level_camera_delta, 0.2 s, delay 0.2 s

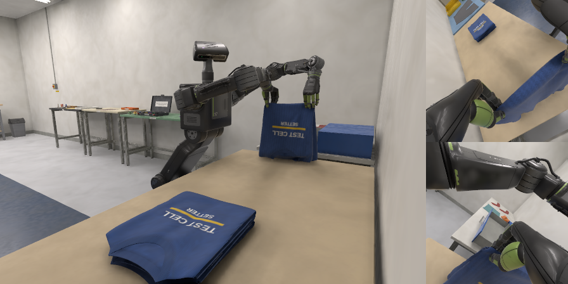R 321 79 1424, 16 95 27, 52 -31 80, 4, tips 15 32 125, 21 50 126, 1 51 127, -13 48 122, -28 49 109. L 506 79 1309, 17 95 28, 51 -33 80, 2, tips 16 -33 125, 21 -50 126, 4 -50 125, -13 -48 122, -28 -49 109. Base. Camera 1202, 0 21 98, 100 0 0

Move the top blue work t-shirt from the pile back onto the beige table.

R477539465501500499496t504537484i498479490m503489494r501499500l500500500 L477539465502500499498t504463483i497521490m500510495r500501500l500499500 B500500500
